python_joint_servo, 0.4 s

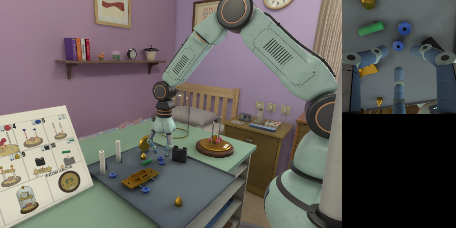R joints -14 37 102 -1 37 150, 491 127 916, 1 1 -100, -71 -71 -1, 42, tips 0 -29 147, 25 15 147, -25 14 147. Torso joints 316. Base. Camera -68 681 1298, 66 -70 -27, -72 -69 3
arm.servo_j([-0.248, 0.646, 1.775, -0.023, 0.638, 2.620])
arm.gripper.move(0.042)
arm.move_thumb(0.000, -0.029, 0.147)
arm.move_index(0.025, 0.015, 0.147)
arm.move_middle(-0.025, 0.014, 0.147)
torso.move(0.316)
base.move(0.000, 0.000, 0.000)

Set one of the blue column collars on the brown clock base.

arm.servo_j([-0.253, 0.667, 1.779, -0.037, 0.610, 2.640])
